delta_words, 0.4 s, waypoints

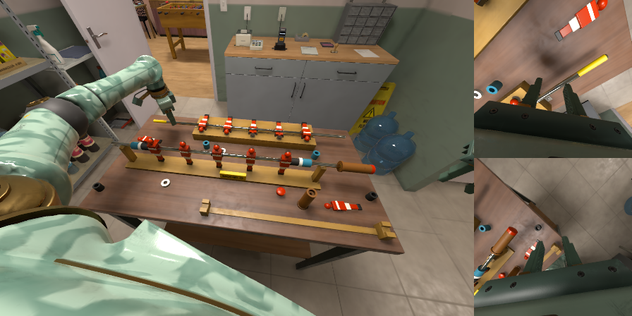R 505 311 186, 12 98 14, 75 0 -66, 35. L -288 426 575, 1 100 9, -54 -7 84, 43. Base. Head 25 50. Camera 523, 0 77 64, 100 0 0

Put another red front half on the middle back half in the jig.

R right 0 L left 82 down 13 near 31 tipnear 4 cw 28 tipleft 2 B500500500 E499500
